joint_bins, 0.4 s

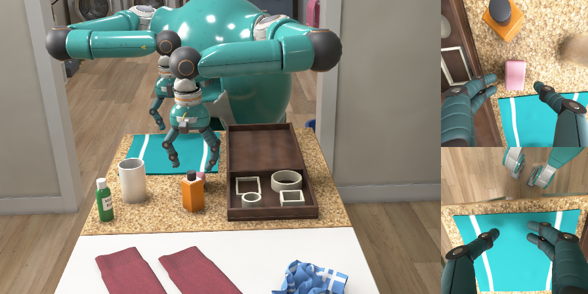R joints 116 34 -74 127 92 -90 -3, 303 19 843, 0 -1 -100, -50 87 -1, 45, tips 0 -34 145, 12 28 146, -12 28 146. L joints 108 74 -72 104 -83 89 -13, 519 231 867, 0 0 -100, 37 -93 0, 62, tips 0 41 146, 12 -38 147, -12 -38 147. Torso joints 368. Base. Camera 1402 868 1398, -77 -49 -42, -52 85 -4

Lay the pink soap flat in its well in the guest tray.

124 127 123 128 121 131 128 101 128 131 128 128 129 128 128 129 128 124 127 127 128 124 124 128 132 128 128 128 128 128 128 128 128 128 128 128 128 128
